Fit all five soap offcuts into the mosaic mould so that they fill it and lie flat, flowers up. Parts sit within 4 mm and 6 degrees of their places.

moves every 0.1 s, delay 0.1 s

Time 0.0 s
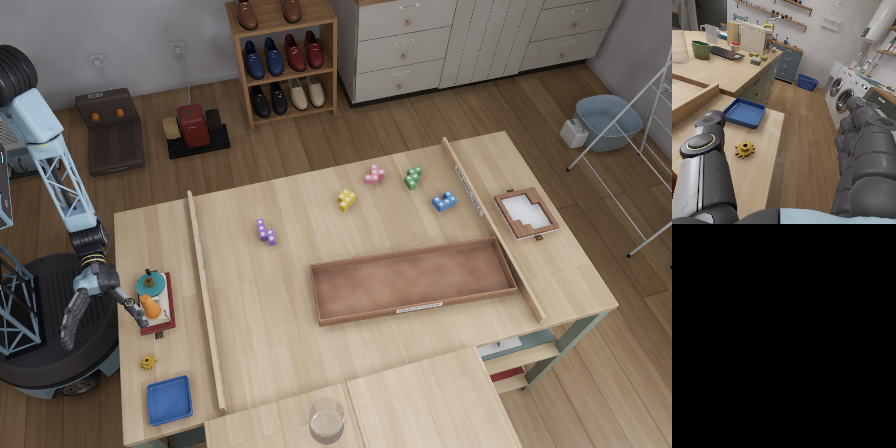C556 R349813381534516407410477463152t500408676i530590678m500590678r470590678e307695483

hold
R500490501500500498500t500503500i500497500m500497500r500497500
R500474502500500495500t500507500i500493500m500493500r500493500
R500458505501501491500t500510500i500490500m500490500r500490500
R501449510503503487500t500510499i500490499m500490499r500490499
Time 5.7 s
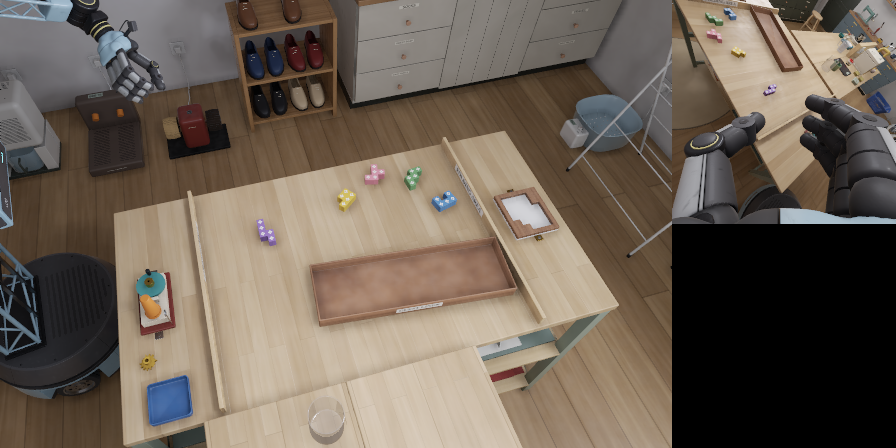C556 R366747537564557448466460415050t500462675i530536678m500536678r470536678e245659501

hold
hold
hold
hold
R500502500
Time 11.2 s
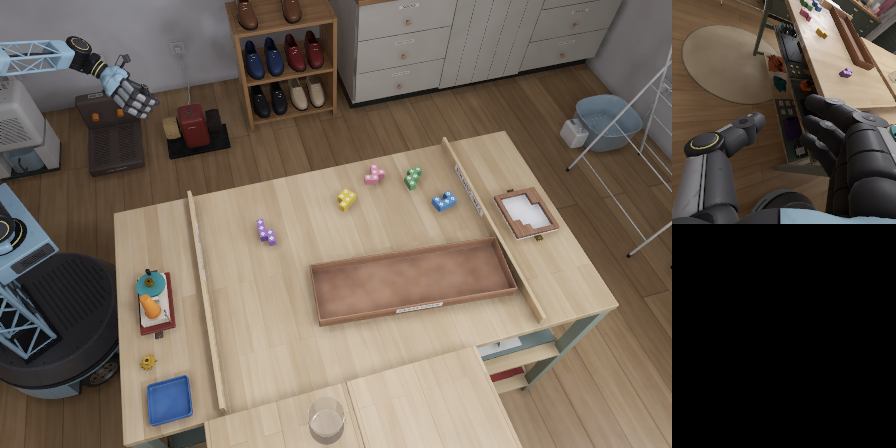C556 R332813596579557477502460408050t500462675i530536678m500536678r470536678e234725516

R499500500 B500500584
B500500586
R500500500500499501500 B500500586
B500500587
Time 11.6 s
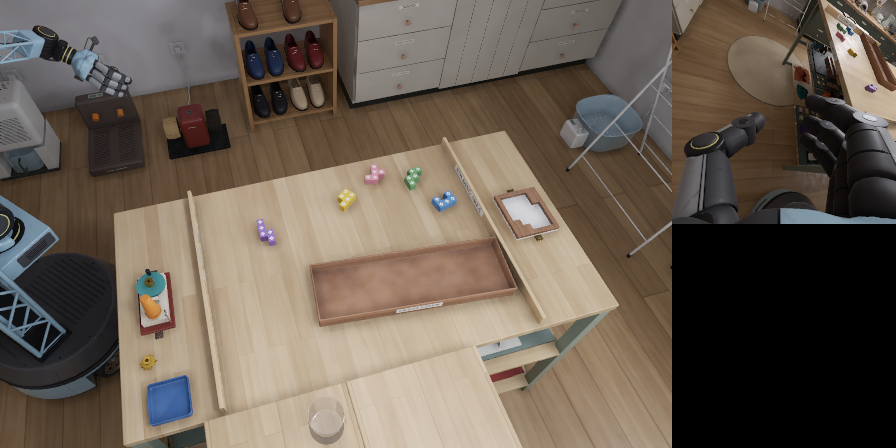C556 R301813624582557496523460411050t500462675i530536678m500536678r470536678e225725523

B500500586
B500500584
B500500581
B500500579
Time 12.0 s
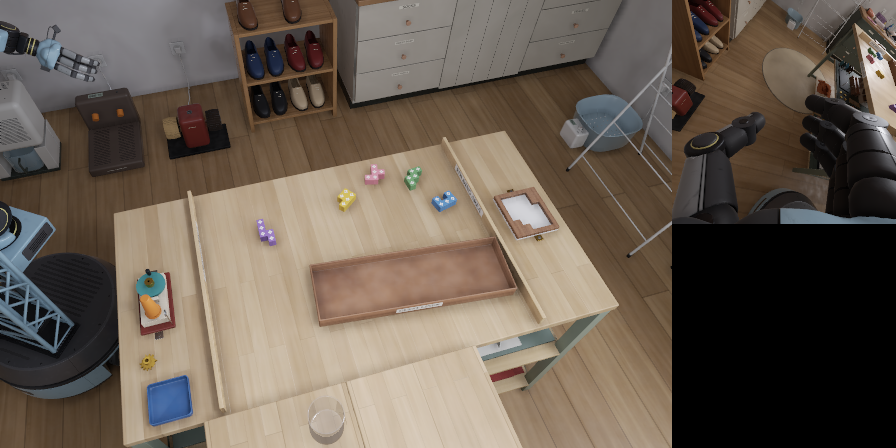C556 R265813643580558515544460420050t500462675i530536678m500536678r470536678e214725527

B500500576
B500500571
B500500566
R501500499 B500500561
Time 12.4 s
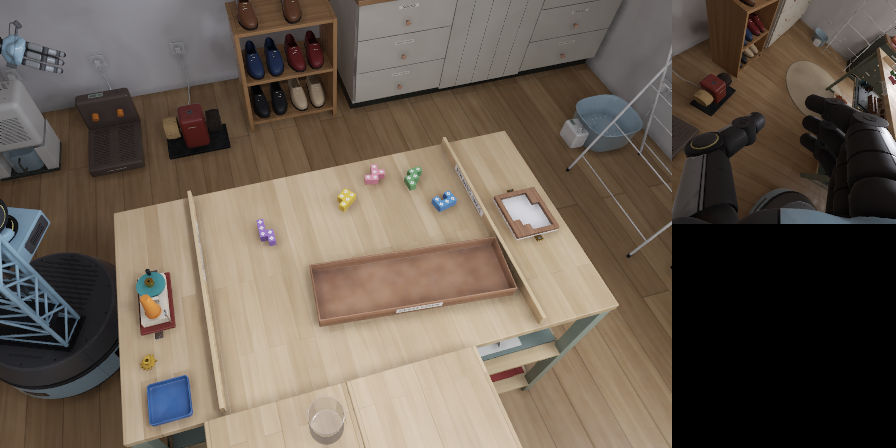C556 R230813653576557532560460430050t500462675i530536678m500536678r470536678e204725529

B500500555
B500500548
R501500500 B500500541
B500500534
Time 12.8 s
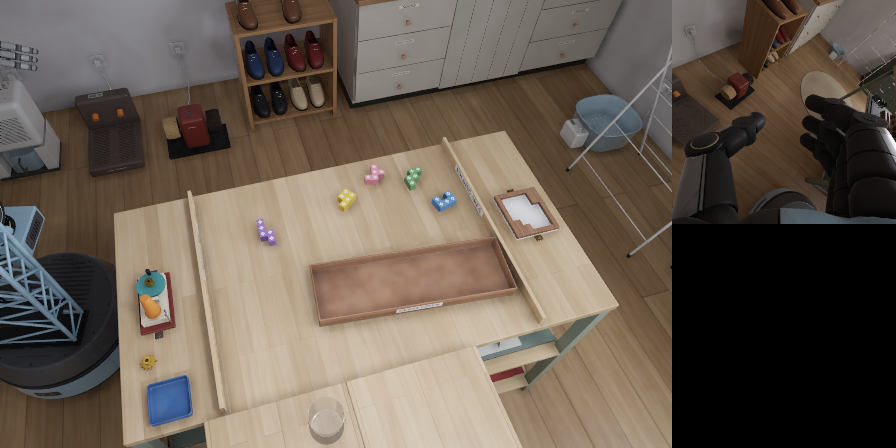C556 R204813655570557542569460440050t500462675i530536678m500536678r470536678e196725529

R501500500 B500500526
B500500518
R501500501501501500500 B500500510
R502500500 B501500503
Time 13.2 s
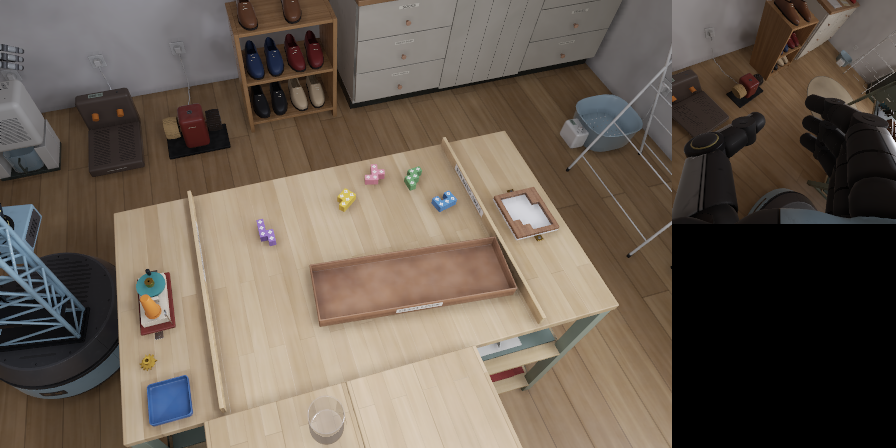C556 R193813655567557547573460445050t500462675i530536678m500536678r470536678e193725528

B505500495
R501500500 B511500488
B517500480
B524499473
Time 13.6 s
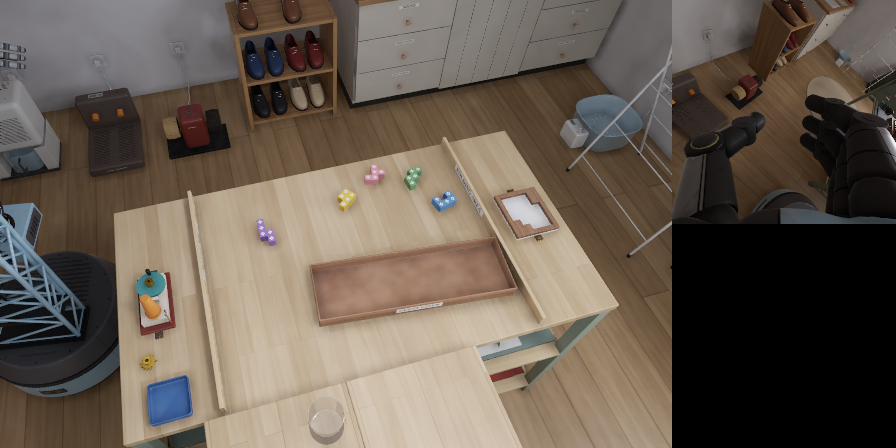C556 R196813658568557546572461443050t500462675i530536678m500536678r470536678e193725530

R501500500 B530499465
B536499459
R501500500 B541498454
B547498447
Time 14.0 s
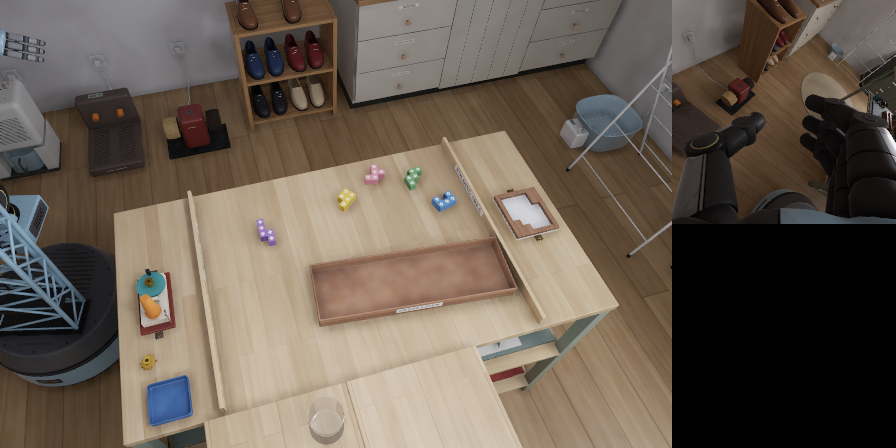C556 R212813670572557539566461436050t500462675i530536678m500536678r470536678e196725542

B552497442
B557497438
R501500500 B561496432
B565496428
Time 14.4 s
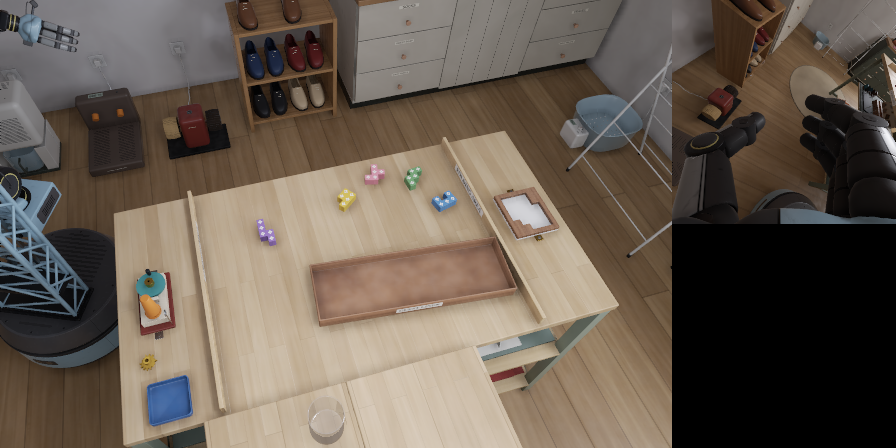C556 R243813686578557527554461426050t500462675i530536678m500536678r470536678e205725562

B568495423
R501500500 B571495421
B574494418
B576494417
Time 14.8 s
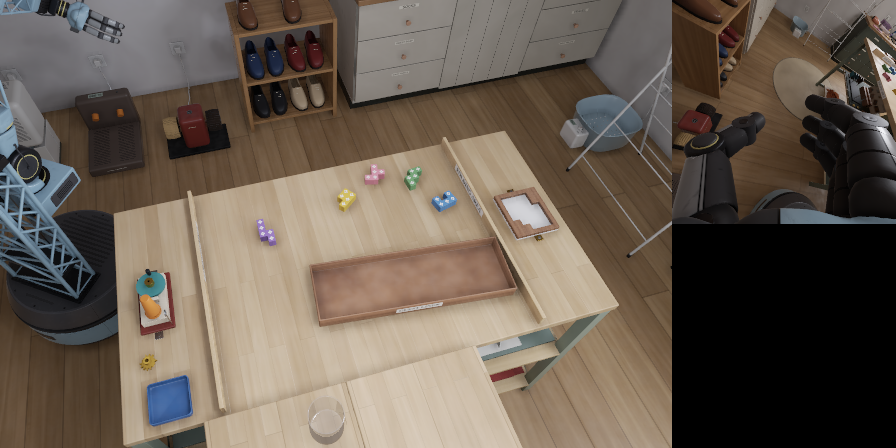C556 R285813700582557509537460416050t500462675i530536678m500536678r470536678e221725586

B577494415
R501500499 B577494415
B578493414
B577493414
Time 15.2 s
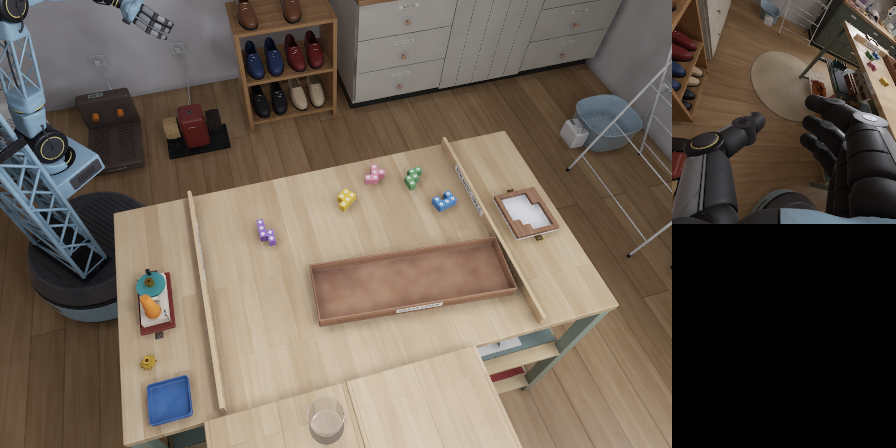C556 R335813704581557489516460410050t500462675i530536678m500536678r470536678e245725609

B577494416
B575494418
B573494419
B571494421
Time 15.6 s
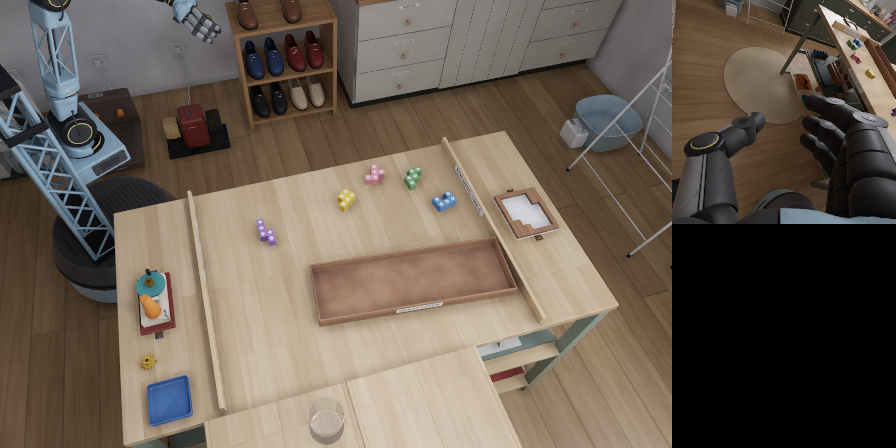C556 R384813697577557470494460408050t500462675i530536678m500536678r470536678e274725625

B568495426
B565495430
R500500500 B560495433
B556496438
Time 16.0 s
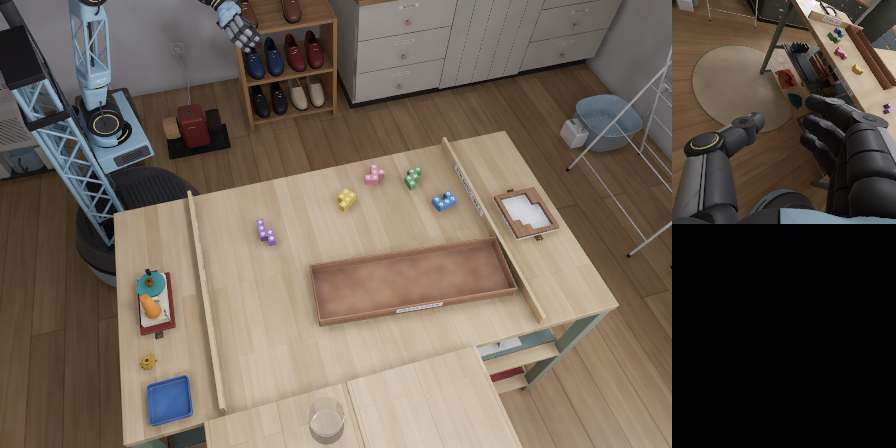C556 R425813680569557455475460412050t500462675i530536678m500536678r470536678e303725634

B551496445
R499499501 B546497451
B541497457
B535498465
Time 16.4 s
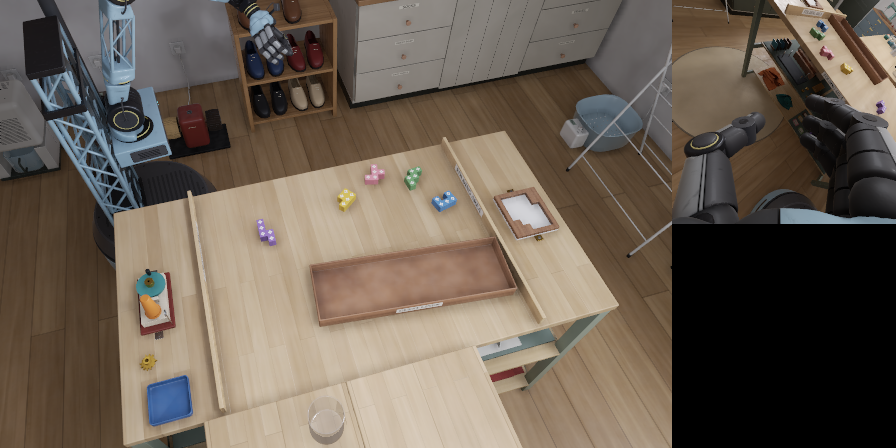C556 R453813662560557445461460417050t500462675i530536678m500536678r470536678e326725635

R499500500 B529498472
B523499480
R499499501 B517499486
R499499502 B510499492
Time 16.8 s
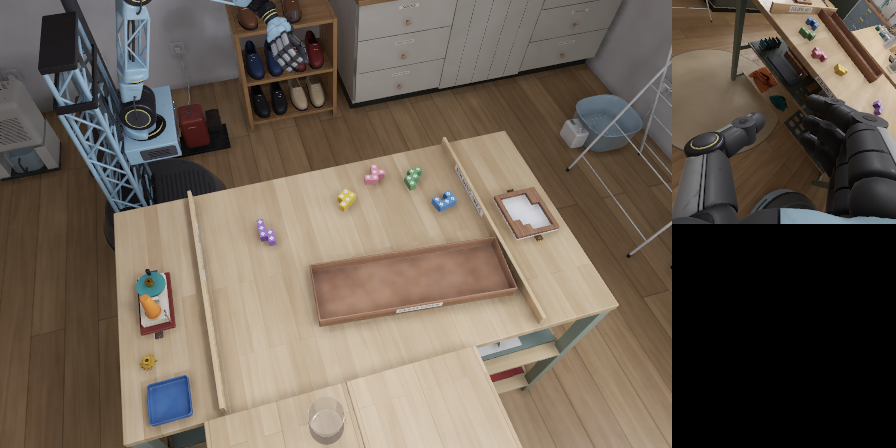C556 R467813651556557440454461420050t500462675i530536678m500536678r470536678e340725635

B504499496
B503499498
R500500499 B506499498
R501501499 B510499498
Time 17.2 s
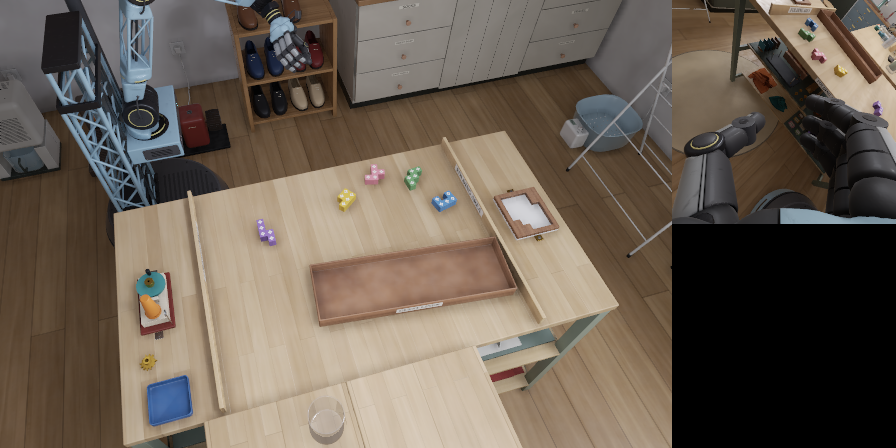C556 R469812651555557439453461421050t500462675i530536678m500536678r470536678e343725635

B514499500
B519499502
B523499504
B528500506
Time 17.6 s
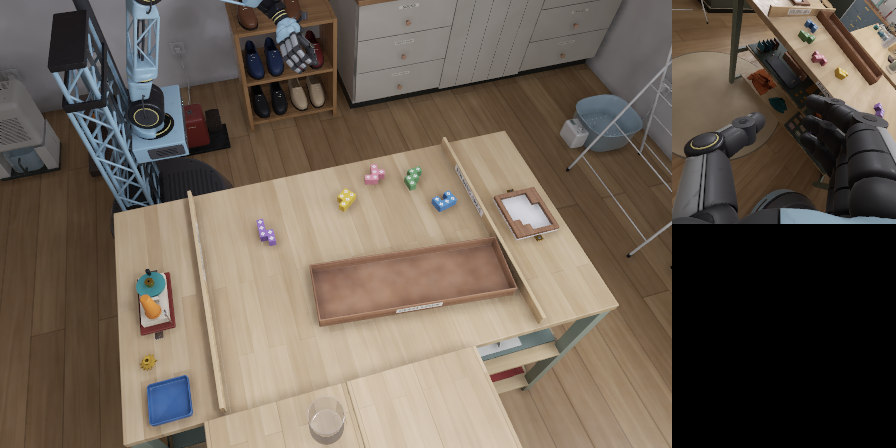C556 R476813649554557438452461422050t500462675i530536678m500536678r470536678e348725636

B531500508
B536500509
B539500509
B543501509
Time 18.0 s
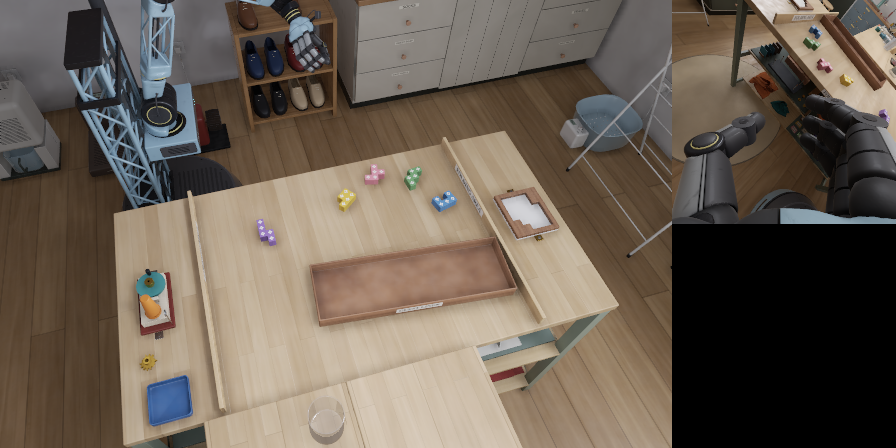C556 R488813652554557438452461422050t500462675i530536678m500536678r470536678e360725638

B547501509
B551501508
B554501506
B557502506
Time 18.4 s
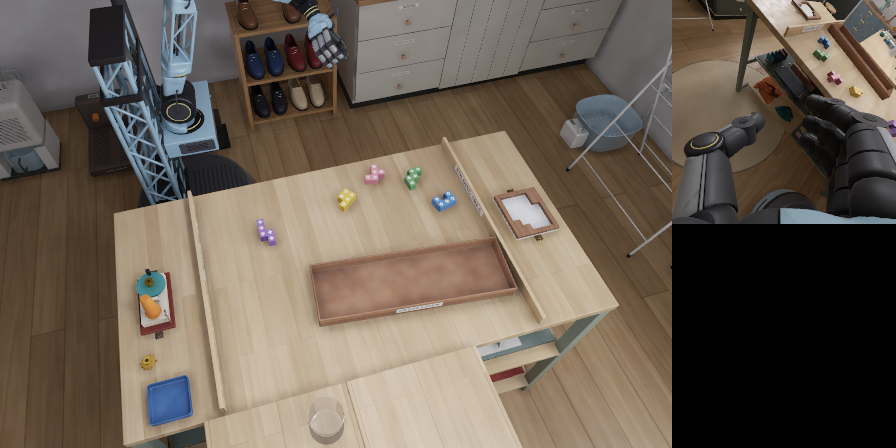C556 R507813657554557438452461421050t500462675i530536678m500536678r470536678e378725643

B560502505
B564502503
B566502500
B569502500
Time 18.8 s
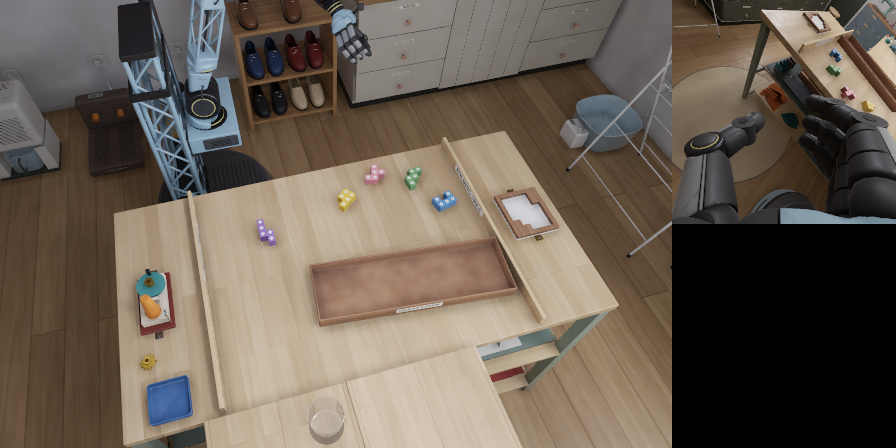C556 R530813664555557439453461421050t500462675i530536678m500536678r470536678e401725649

B571501498
B573501497
B575501497
B577501499
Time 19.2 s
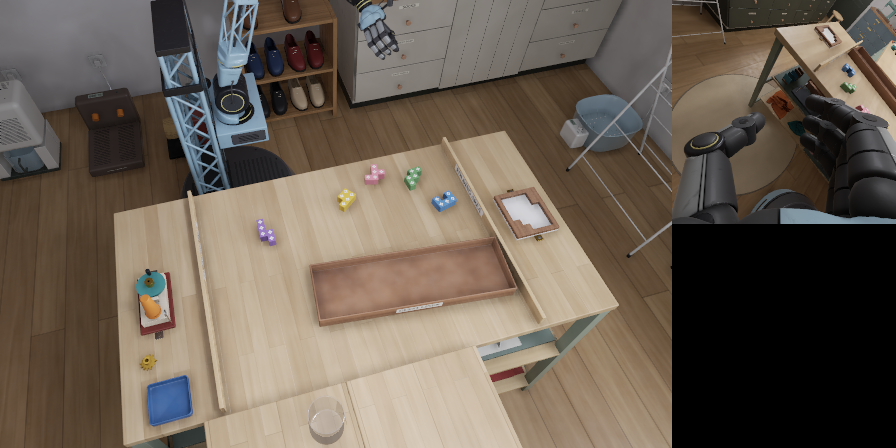C556 R558813671555557439453461421050t500462675i530536678m500536678r470536678e428725656

B579501497
B580501497
B581501497
B583501498
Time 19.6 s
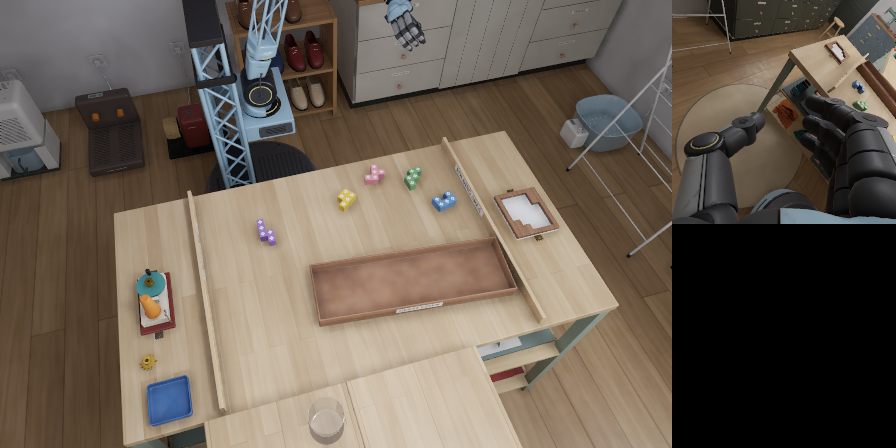C556 R584809682556556439453461421050t500462675i530536678m500536678r470536678e458725663

B584500496
B583500497
B582500498
B582500498
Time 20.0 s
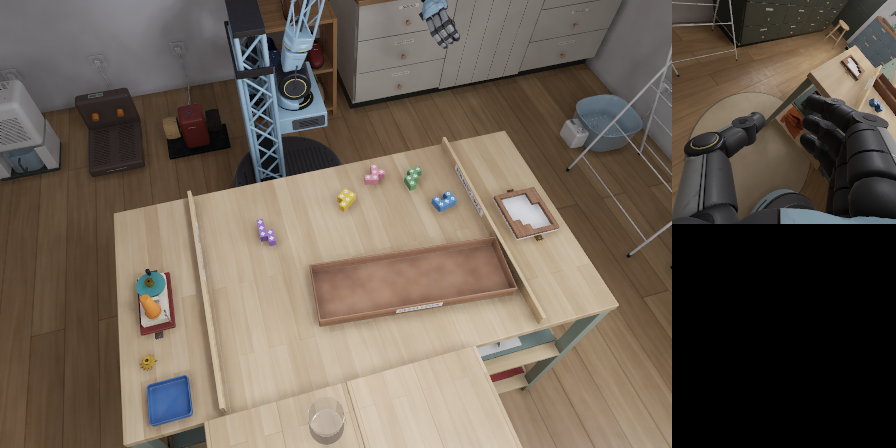C556 R620812686554557438452460421050t500462675i530536678m500536678r470536678e490725670

B584500498
B584500498
B583500500
B580500500
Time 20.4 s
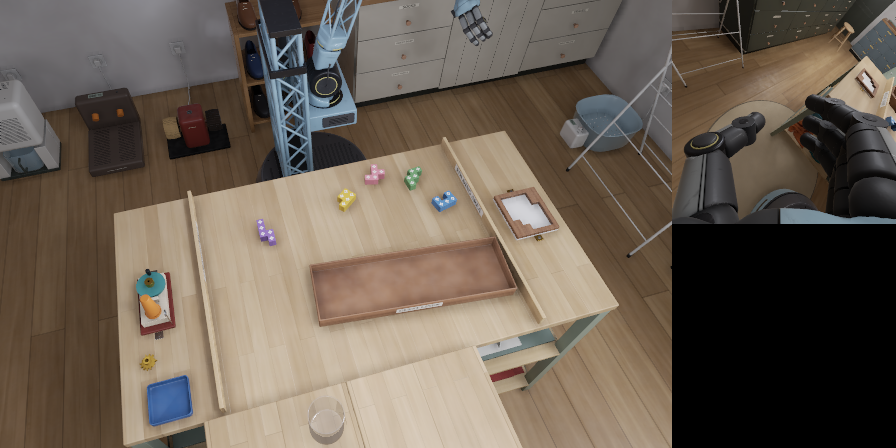C556 R652812694555557439453461421050t500462675i530536678m500536678r470536678e526726679

B578500498
B577500499
B576500499
B575500499
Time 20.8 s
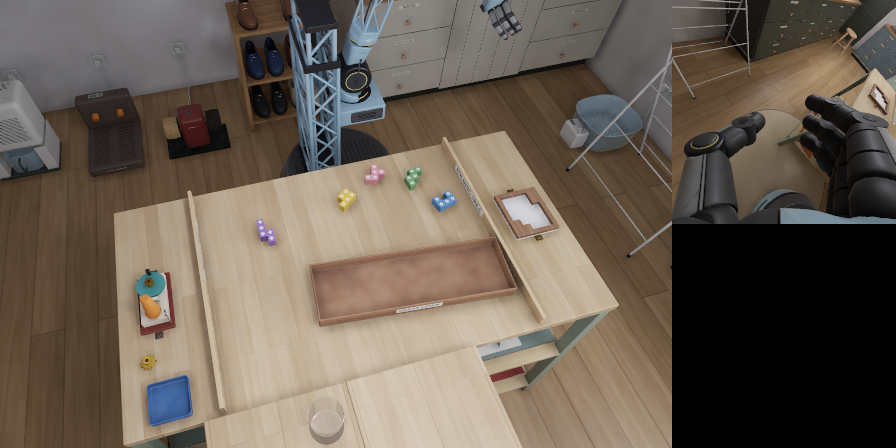C556 R683812700554557438452460422050t500462675i530536678m500536678r470536678e558727687

B575500502
B570500499
B567500499
B565500499
